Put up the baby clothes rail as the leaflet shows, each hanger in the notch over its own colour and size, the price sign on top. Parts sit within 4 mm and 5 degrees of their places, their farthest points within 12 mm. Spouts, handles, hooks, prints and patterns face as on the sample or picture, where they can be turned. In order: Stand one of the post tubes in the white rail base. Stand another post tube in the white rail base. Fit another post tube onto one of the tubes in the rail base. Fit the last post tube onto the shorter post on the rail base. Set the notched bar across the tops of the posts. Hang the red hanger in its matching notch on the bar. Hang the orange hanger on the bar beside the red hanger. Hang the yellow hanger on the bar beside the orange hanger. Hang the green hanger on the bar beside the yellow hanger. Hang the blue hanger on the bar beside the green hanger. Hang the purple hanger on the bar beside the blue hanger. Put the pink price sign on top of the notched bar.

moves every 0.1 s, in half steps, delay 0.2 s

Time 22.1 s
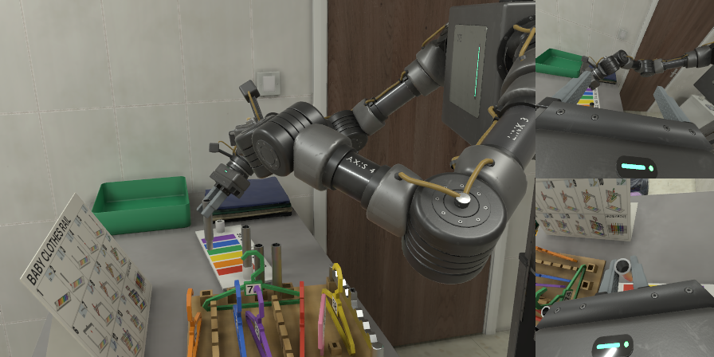C517 R458612548435568465452500588021e555578606 L502549492504508600599488497110e553558389

R499496612e518482559
R500496609e519480557
R501500611e519480557
R503502611e520482553
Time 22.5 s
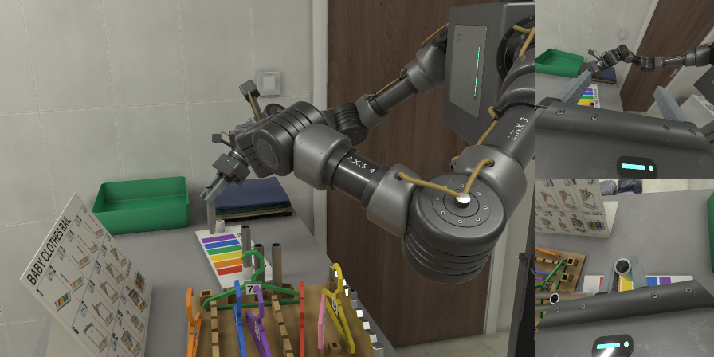C517 R457612571435568465452500588021e558575619 L502549492504508600599488497110e553558389

R503506611500502500500
R504510606
R504514594502502499500
R502516575502502499500
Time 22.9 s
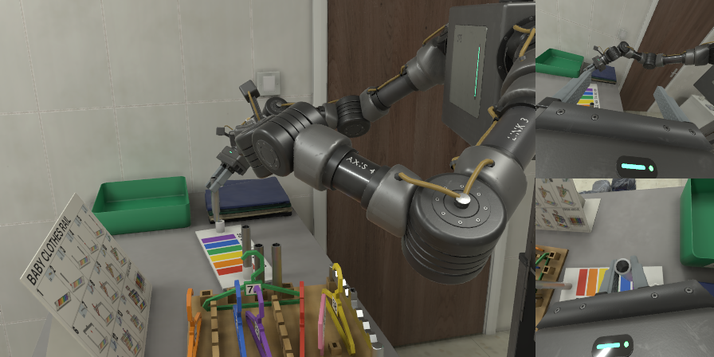C517 R458613594435568465453500588021e563571630 L502549492504508600599488497110e553558389

R501516548500502500500
R502514525500502500500
R501510508
R501504502
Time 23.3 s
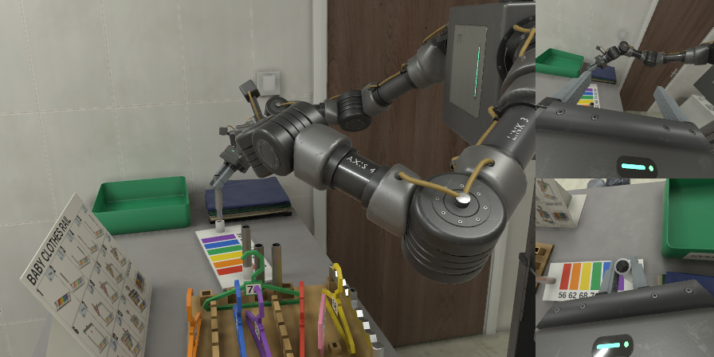C517 R458616607435568466453500589021e565568635 L502549492504508600599488497110e553558389

hold
hold
R500506500
R498512501
R497516499
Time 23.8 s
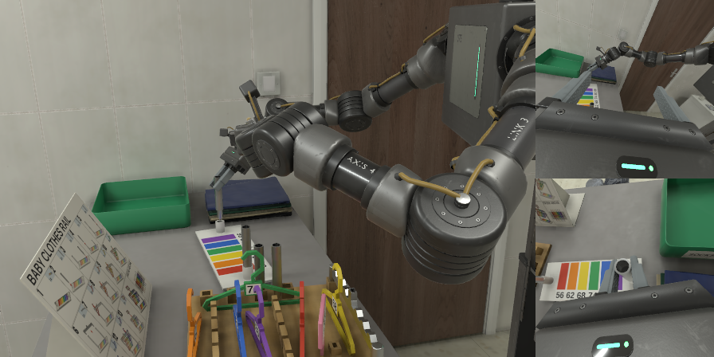C517 R458617608435568466454500589021e565568635 L502549492504508600599488497110e553558389

R499516498
R500520500
R500524500
R500532500
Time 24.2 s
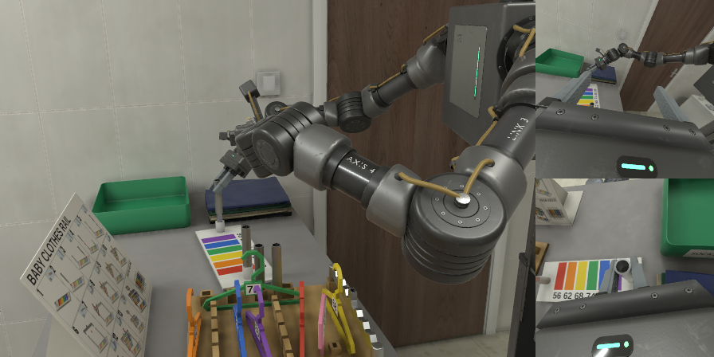C517 R458620608435568466454500589021e565569634 L502549492504508600599488497110e553558389

R500544500499500498500
R500550500
R500544500
R500534500
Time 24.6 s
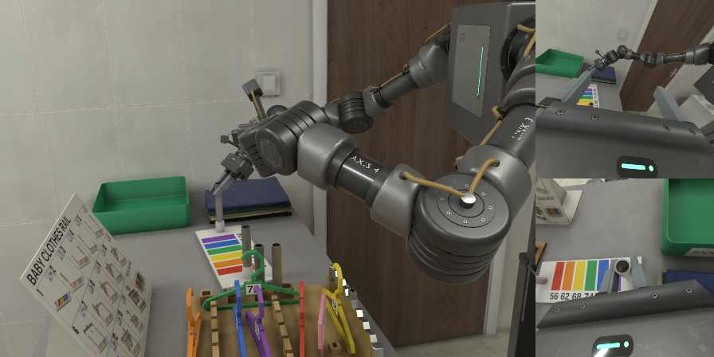C517 R458623608434567466454500589021e564570633 L503549492504508600599489497110e553558389

hold
hold
hold
R499524498
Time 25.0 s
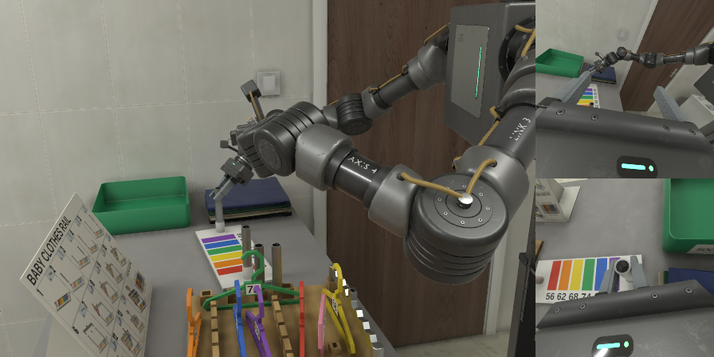C517 R458626608435568466454500589021e564570632 L503549492504508600599488497110e553558389

R499528498
R501528497
hold
hold
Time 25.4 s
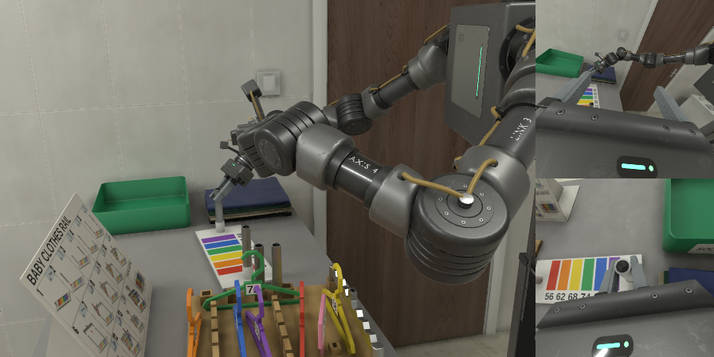C517 R458626608435568466454500589021e564570632 L503549492504508600599488497110e553558389

R502518499
R500510500
R499504498
R499498498
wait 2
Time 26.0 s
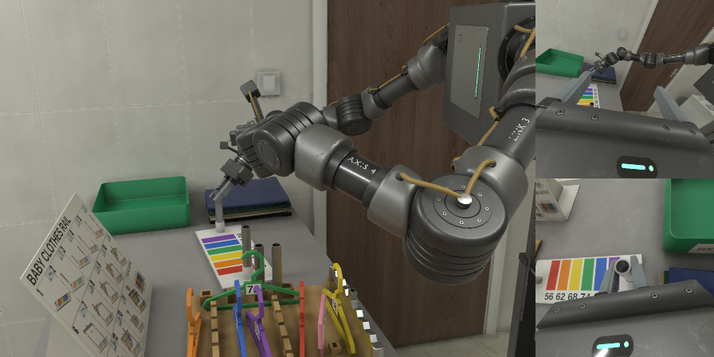C517 R458626608435568466454500589021e564570632 L502549492504508600599488497110e553558389

hold
hold
R502498499500500500525
hold
hold
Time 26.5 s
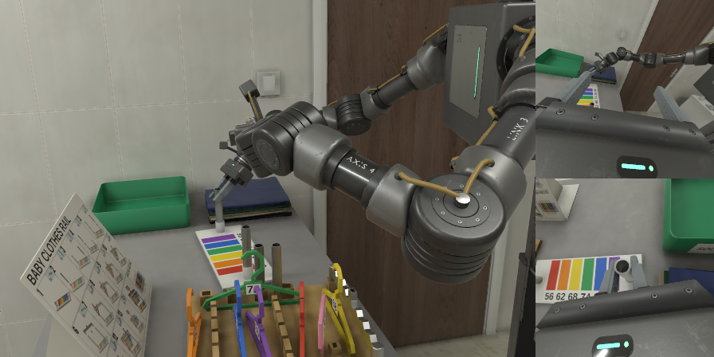C517 R458626608435568466454500589021e564570632 L502549492504508600599488497110e553558389

hold
hold
hold
R500500500
R502498499
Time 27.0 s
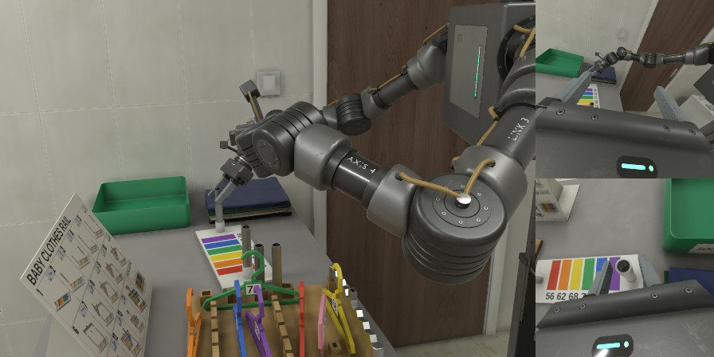C517 R458626608435568466454500589046e564570632 L502549492504508600599488497110e553558389

R508492504 L497498492498498501500
R516484510 L492494482496494501500
R527468516e527502525 L484488465490490501500
R535452518 L477484451485486501500
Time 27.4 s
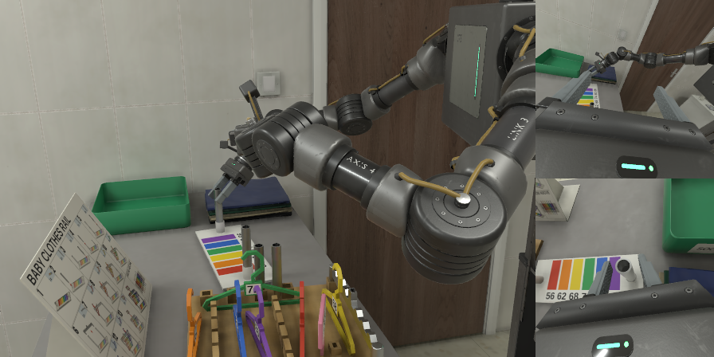C517 R458626608435568466454500589046e565570633 L502549492503509600599488498110e553558388

R533444516 L468478430482480502500
R526448508 L463474415478476503500
R520460489498504501500 L461468408477474501500
R522474470498510501500 L462470403477472499500
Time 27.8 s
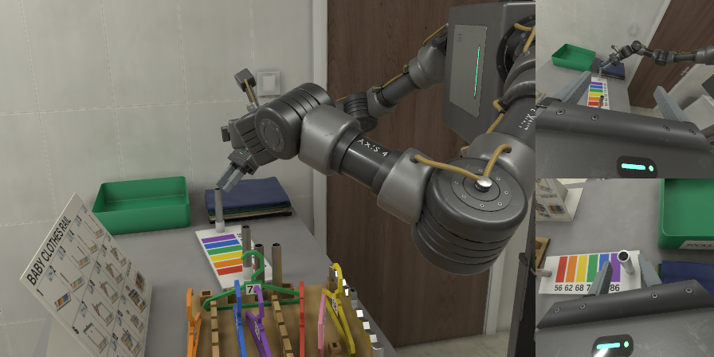C517 R465616612435568467454500589046e572569641 L496545480491520598599490511110e557548380

R530488439500512500500 L465470402477472499500
R537492420500512500500 L470468403478472499500
R544498403500510500500 L474466401478470497500
R546500398500510500500e512544466 L475466399477470495500
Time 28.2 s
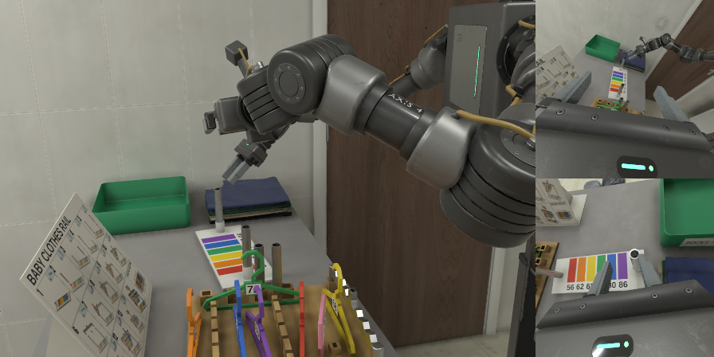C517 R469611606433568470459500591046e576571642 L489540462475534591595493529110e561538373

R546502396500510500500 L473468399477470493500
R545502394500508500500 L469470401479472492500
R544500397498504501500 L471472406480472492500e502444493
R546502398498502501500 L474472410480472492500
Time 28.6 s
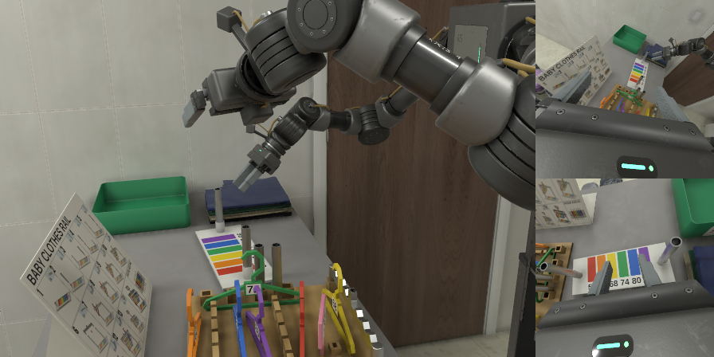C517 R480610583431568476467500594046e578582633 L483532438456550575585497552110e565525368

R548502398e499538446 L480472420482476491500e505436496
R550504397e495542441 L486478437487482492500e504444499
R548502398501502502500 L489484455492486494500e506462498
R548504398 L491492473494490496500e499476503
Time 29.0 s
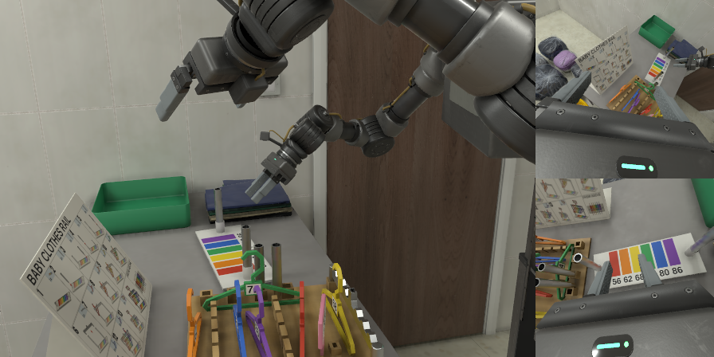C517 R488611564430568477469501595046e579587626 L478527422448560561576499565110e565516368

R548504396500502500500 L496496487
R547502394500504500500
R544504397500506500500
R541508402500506500500
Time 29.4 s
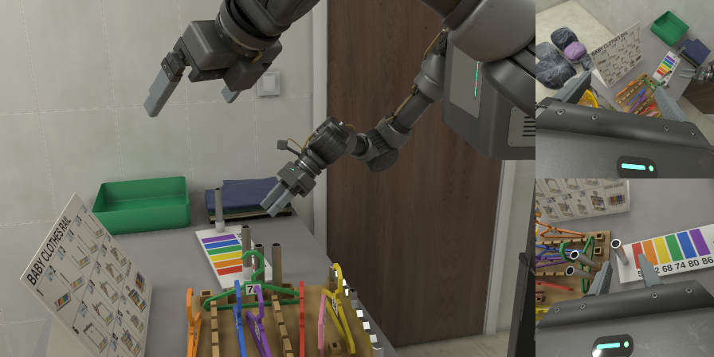C517 R498611542429567478470500595046e578594613 L477524415446564554571499571110e566510368

R530510412499506498500
R522512425499508498500
R515510444499506498500
R508506468
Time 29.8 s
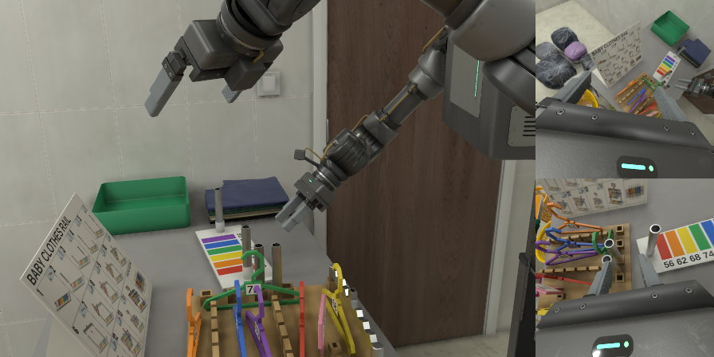C517 R506612522428567481475500597046e565588606 L477524415446564554570500571110e566510368

R506504485
hold
hold
hold
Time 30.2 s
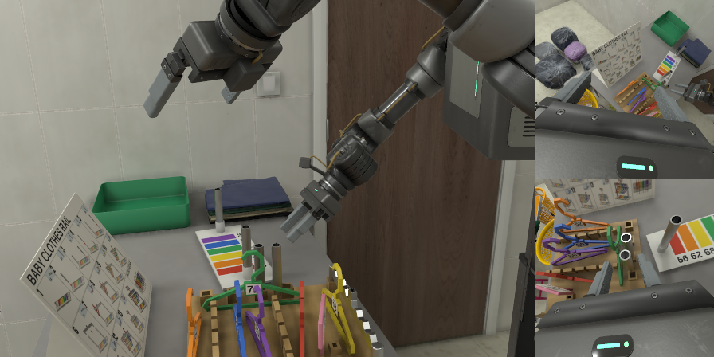C517 R509614513428568483478500597046e560586599 L477524415446564554571500571110e566510368

R496508499500502500500
R491520497
R484534495 L500500500
R475546496501500497500
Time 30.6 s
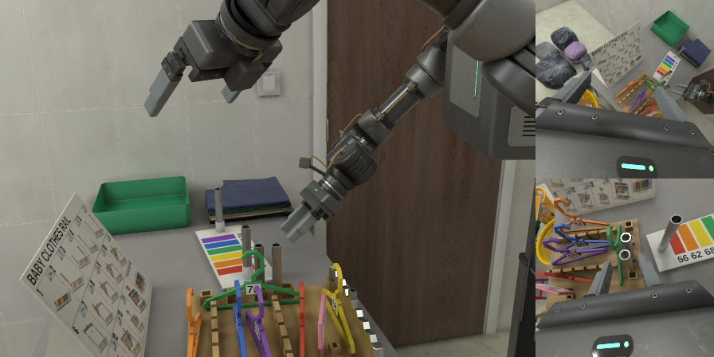C517 R508615514428568484478500598046e560585599 L477524415446564554571500571110e566510368

R469546496
R468542494
R473530494
R482520497
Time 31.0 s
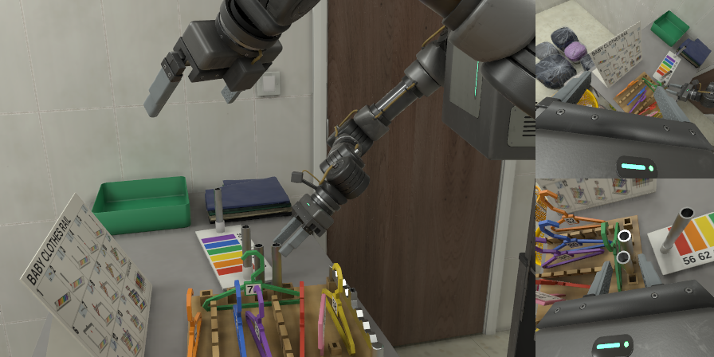C517 R503624512429569484478500598046e555581597 L477524415446564554570500571110e566510368

R491508499
hold
hold
R503500501500500500460
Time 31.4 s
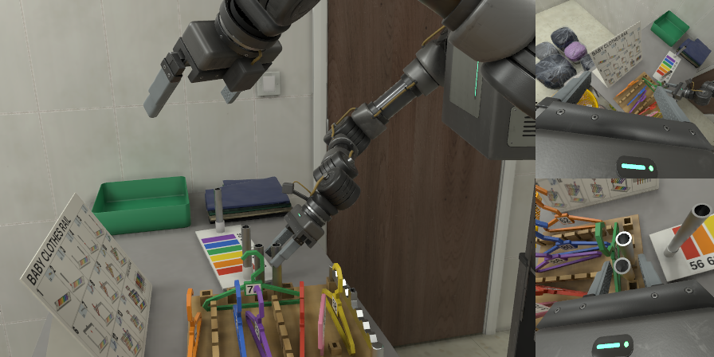C517 R499628512429569484478500598046e554580595 L477524415446564554571500571110e566510368

R500500500500500500460
R500500500500500500460
R500500500500500500462
hold
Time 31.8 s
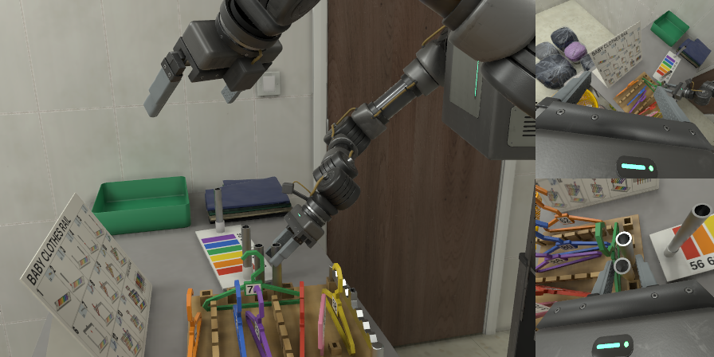C517 R499628512429569484478500598030e554580596 L477524415446564554571500571110e566510368

hold
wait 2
R501492502
R500480500
R502462499
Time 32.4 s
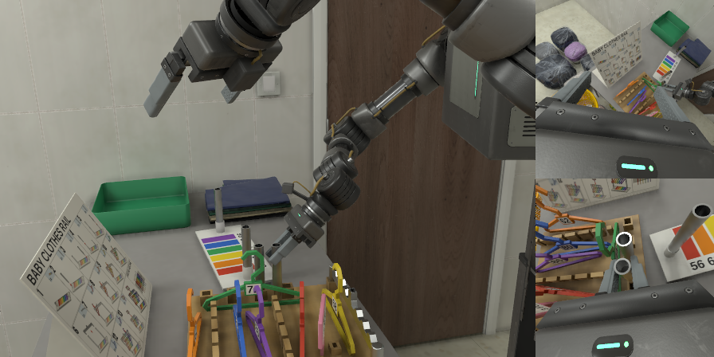C517 R499628512429569484478500598021e554580596 L477524415446564554571500571110e566510368

R502448499
R497434511500504500500
R491426524500508500500
R480422542500510500500
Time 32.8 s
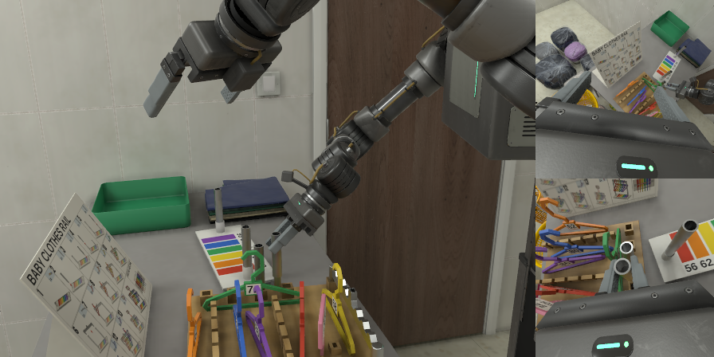C517 R499617512429569485479500598021e558584595 L477524415446564554571500571110e566510368

R471422554501510502500
R461422559501508502500
R454426559501506502500
R451438556
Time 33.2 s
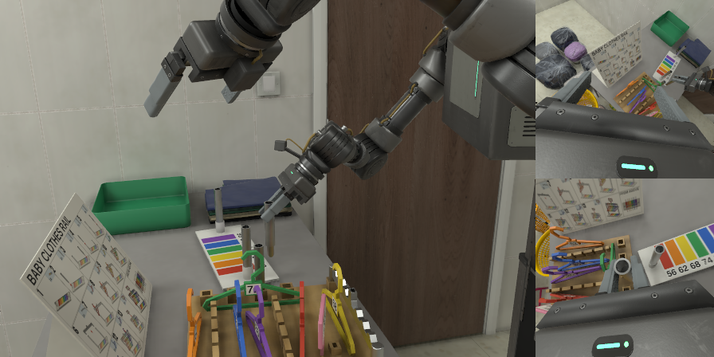C517 R495603521428569489484500599021e565591591 L477524415446564554571500571110e566510368

R452446552499498503500
R459466543501492502500
R467482534501490502500
R480496521500492500500
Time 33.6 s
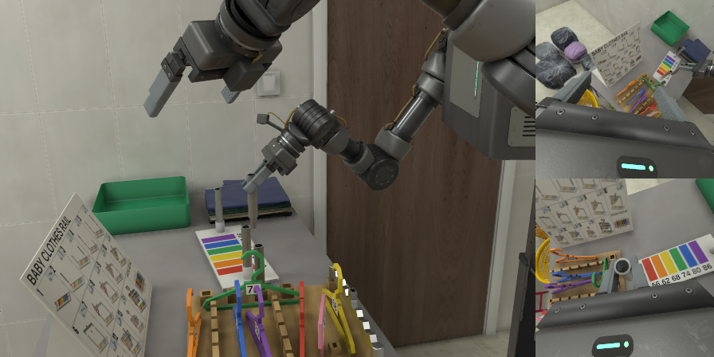C517 R485592532428569488484500599021e570596581 L477524415446564554571500571110e566510368

R493504511500494500500
R499504503
hold
hold
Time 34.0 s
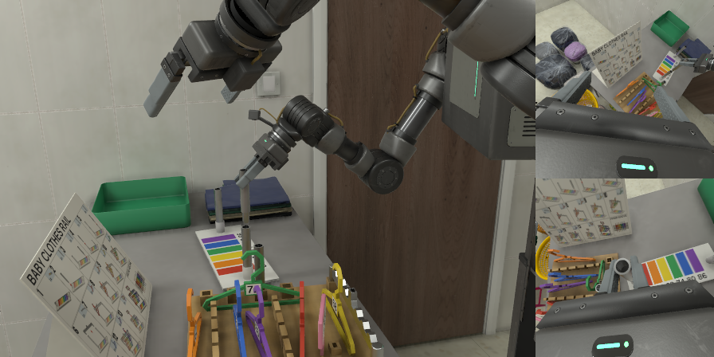C517 R482591536429569485479500598021e572597575 L477524415446564554571500571110e566510368

hold
R499506498498498501500
R499514496
R499518498e509506516
R500520500e508504518
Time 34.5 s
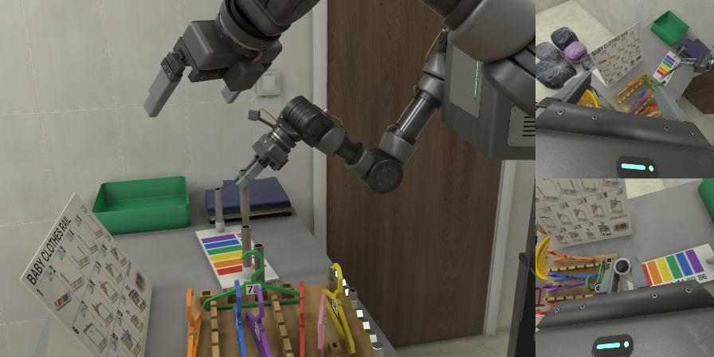C517 R481592536429568484478500598021e572597575 L477524415446564554571500571110e566510368

R503524501
R501526502500500500500
R500538500
R498552501
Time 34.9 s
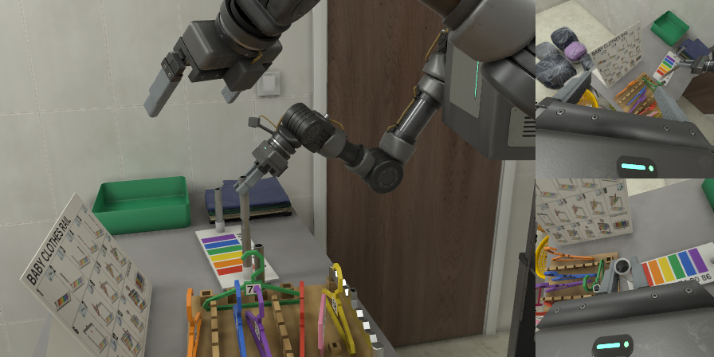C517 R481595536429568484478500598021e573598580 L477524415446564554571500571110e566510368

R496556501
R496548501
hold
hold
